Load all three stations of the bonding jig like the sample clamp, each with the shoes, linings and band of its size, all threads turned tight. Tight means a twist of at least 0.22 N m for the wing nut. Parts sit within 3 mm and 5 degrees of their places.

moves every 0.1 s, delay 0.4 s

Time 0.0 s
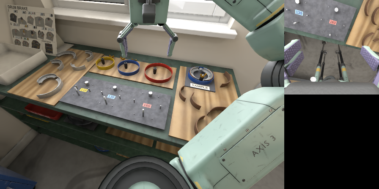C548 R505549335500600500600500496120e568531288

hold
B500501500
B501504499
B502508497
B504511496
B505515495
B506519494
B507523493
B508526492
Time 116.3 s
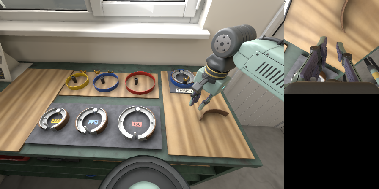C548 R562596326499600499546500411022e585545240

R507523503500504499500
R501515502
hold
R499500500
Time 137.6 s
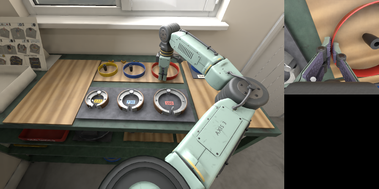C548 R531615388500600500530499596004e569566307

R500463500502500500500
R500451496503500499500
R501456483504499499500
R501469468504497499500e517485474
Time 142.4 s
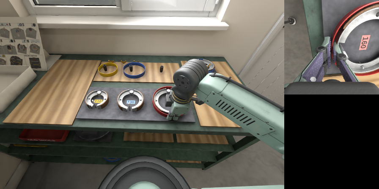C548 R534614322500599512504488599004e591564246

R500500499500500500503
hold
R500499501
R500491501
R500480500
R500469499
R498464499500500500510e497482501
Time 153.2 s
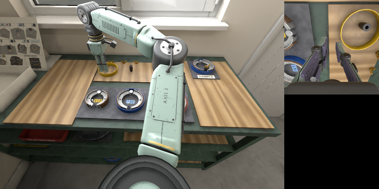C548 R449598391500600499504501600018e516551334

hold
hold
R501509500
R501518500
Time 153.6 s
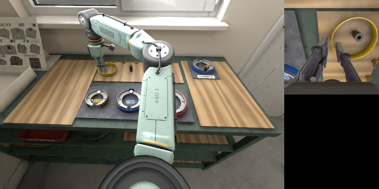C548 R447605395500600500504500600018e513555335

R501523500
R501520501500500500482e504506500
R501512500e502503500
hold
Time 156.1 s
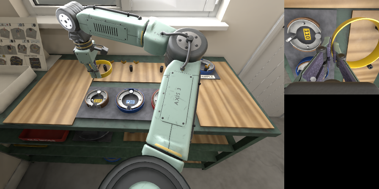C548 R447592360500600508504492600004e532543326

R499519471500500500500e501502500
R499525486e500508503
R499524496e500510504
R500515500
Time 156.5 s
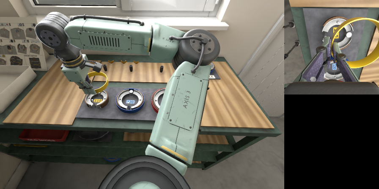C548 R446593338500599511505489599004e535543325

R500505500
hold
hold
R500500501
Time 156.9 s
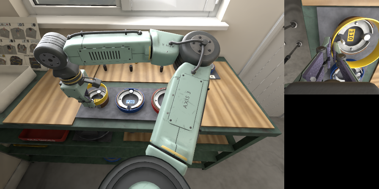C548 R446603330500599511505489599004e536545325

R499500503
R498501505501500499500
R498502506
R499502505
R500503503
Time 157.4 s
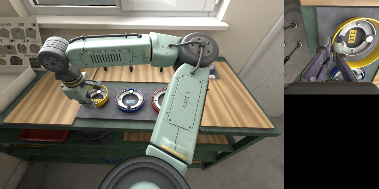C548 R446603330500599511504489599004e536546326

R500504501
R500505500
R500505500
R500505500
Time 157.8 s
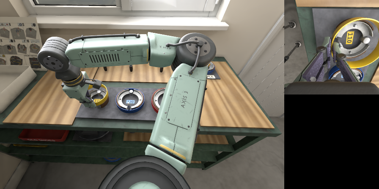C548 R445604332501599511504489599004e535546326

R500505500
R500505500
R500505500
R500505500
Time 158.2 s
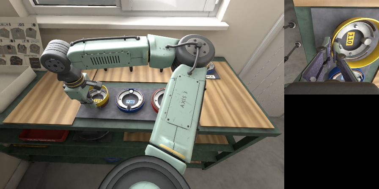C548 R445607333501599511504489599004e535547327

R500506500
R500505500
R500505500
R500505500e500499500
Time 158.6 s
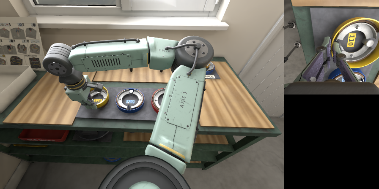C548 R445609333501599511504489599004e535549327

R500504500e499499500
Re501500500
hold
hold
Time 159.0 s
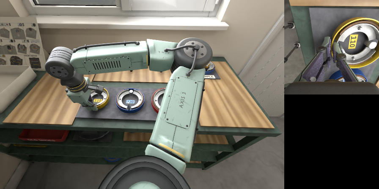C548 R445612333501599511504489599004e535549328

R500501499500500500510
R500501499500500500503
hold
R500499501
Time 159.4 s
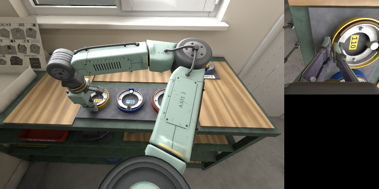C548 R445613333501599511504489599004e535550328

R500492500
R500481500
R500470498498500500500e500487495
R500465497496500500500e500486495
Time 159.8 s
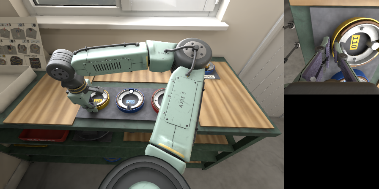C548 R445613332501599511504489599008e535550328

R500467497493500501500e500492497
R500475498491500501500e498499500
R500486500493500500500e499501501
hold
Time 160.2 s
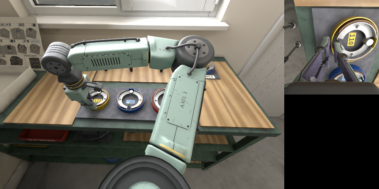C548 R445603332501600510504490599008e535545326

hold
hold
hold
B502504500
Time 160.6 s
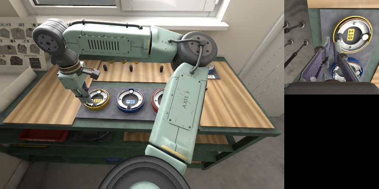C548 R445594331500600500504500600008e535545326

B506511500
B510520500
R499501500500500500500 B514528501
B517533501
B519536501
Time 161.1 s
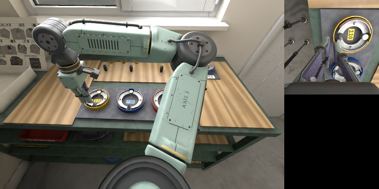C548 R445594331500600500504500600008e534545326

B520539501
B519539501
B519538500
B517533500
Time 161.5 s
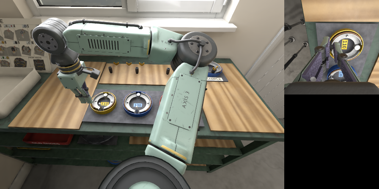C548 R445595331500600500504500600008e532545327

B514527501
B511522501
B507514500
hold
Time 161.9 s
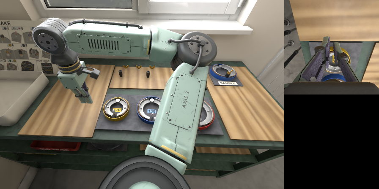C548 R445595331500600500504500600008e533545327

hold
hold
hold
hold
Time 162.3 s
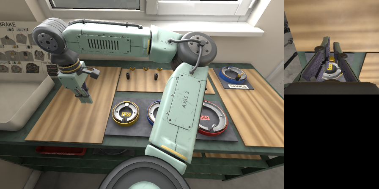C548 R445595331500600500504500600008e535545326

hold
R507500512500500500528
R515501526
R523501539e516509496
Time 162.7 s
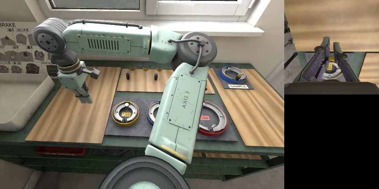C548 R445595331500600500504500600008e535545326

R527501546e516508495
R530501550e515509496
R530502550e511508497
R530502552e508506498
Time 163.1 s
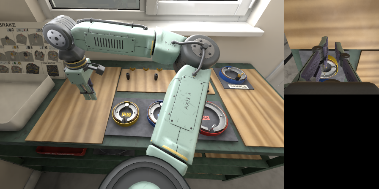C548 R449595338500600500504500600019e537547326

R531502552
R530501551
R529502550e497505503
R527506547e495505504
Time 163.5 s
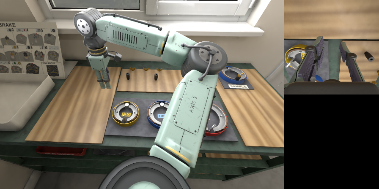C548 R464595362500600499504501600036e544551324

R522510540e494506505
R514517526
R506520512
R501515504
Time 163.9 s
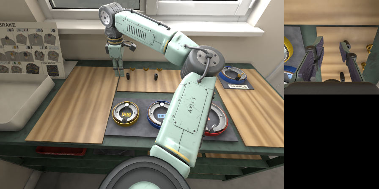C548 R476597383500600499504501600036e543554325

hold
hold
hold
R500508500500501500500
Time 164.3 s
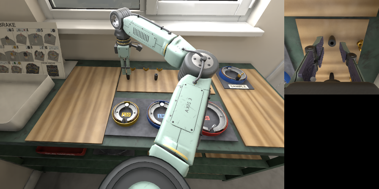C548 R481604390500600500504500600036e542558327

R501516500500501500464
R501514500
hold
hold
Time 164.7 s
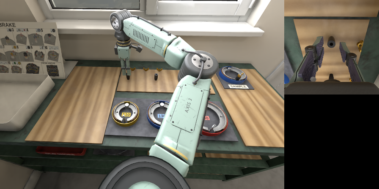C548 R480605390500600500505500600036e543559327

hold
hold
hold
hold
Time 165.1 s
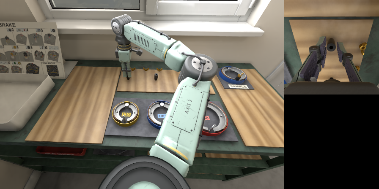C548 R481608390500600500505500600019e543561327

R500499500
R500493500
R500484500e497488499
R500472500
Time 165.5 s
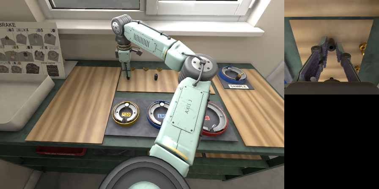C548 R481608390500600500505500600018e543561327

R500464498
R500461490
R501463479e507481490
R502476462e519485484
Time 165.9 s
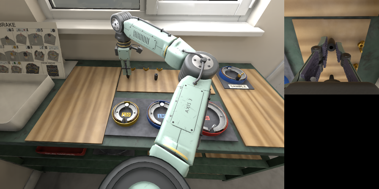C548 R481602390500600500505500600018e542557326

R502489447e529492479
R502498438e532498478
R502499437e530497477
R502501436e527497477
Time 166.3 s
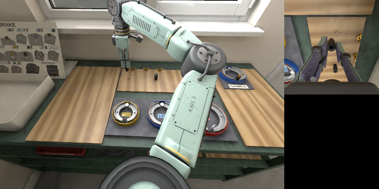C548 R481588382500600501505499600018e545550322

R502501436e524497477
R502500437e521498479
R502500437e519497479
R502501437e517497480
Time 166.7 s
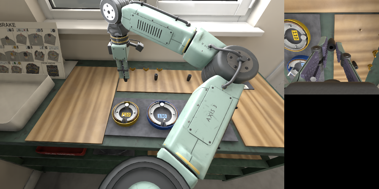C548 R481587359500600501505499600018e555549315

R502504444e514499483
R501511459e511502488
R501516476
R500513490
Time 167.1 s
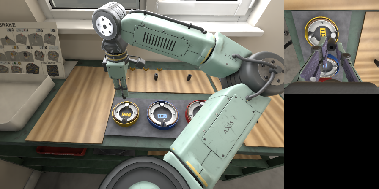C548 R482587329500600501505499600018e567547303

hold
hold
hold
R499500501
